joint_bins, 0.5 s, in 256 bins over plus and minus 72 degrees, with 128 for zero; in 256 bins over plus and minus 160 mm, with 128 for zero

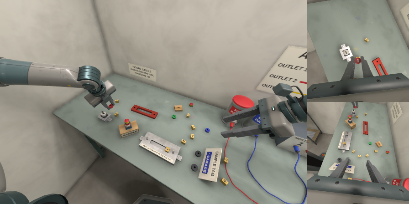R joints 43 67 -23 140 -82 82 -4, 431 -235 1051, 20 53 -82, 93 -36 0, 69. L joints 107 58 -115 129 -112 76 131, 556 320 962, 35 10 -93, 79 -57 24, 23. Torso joints 706. Base. Head 8 44. Camera 136 11 1435, 71 10 -70, 14 -99 0

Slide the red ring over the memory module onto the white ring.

128 128 128 128 128 128 128 138 122 135 127 127 121 130 141 0 128 128 128 128 128 128
